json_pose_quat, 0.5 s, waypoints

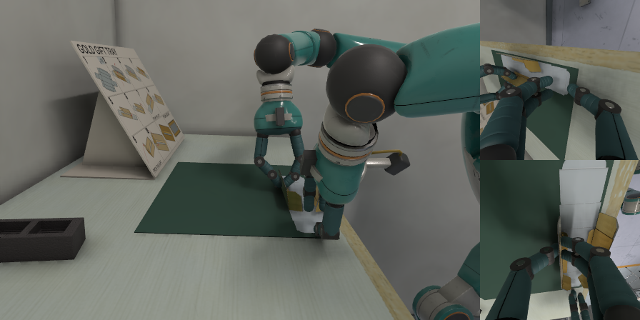R 580 -44 23, -5 23 -97, -98 19 9, 0, tips 0 -6 145, 12 7 146, -12 6 145. L 583 135 29, -13 -58 -81, 16 79 -59, 21, tips 0 20 145, 12 -19 147, -12 -18 147. Base. Camera 801 589 234, -21 -94 -25, -98 21 3
{"right": {"position": [0.580, -0.044, 0.023], "rotation": [0.052, -0.626, 0.771, 0.104], "gripper": 0.000, "thumb": [0.000, -0.006, 0.145], "index": [0.012, 0.007, 0.146], "middle": [-0.012, 0.006, 0.145]}, "left": {"position": [0.583, 0.135, 0.029], "rotation": [0.036, -0.096, -0.946, 0.309], "gripper": 0.021, "thumb": [0.000, 0.020, 0.145], "index": [0.012, -0.019, 0.147], "middle": [-0.012, -0.018, 0.147]}, "base": [0.000, 0.000, 0.000]}

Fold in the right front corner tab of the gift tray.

{"right": {"position": [0.579, -0.048, 0.031], "rotation": [0.094, -0.623, 0.764, 0.141], "gripper": 0.001, "thumb": [0.000, 0.016, 0.132], "index": [0.012, -0.010, 0.138], "middle": [-0.012, -0.009, 0.137]}, "left": {"position": [0.581, 0.130, 0.030], "rotation": [0.034, -0.090, -0.948, 0.303], "thumb": [0.000, 0.020, 0.146]}}
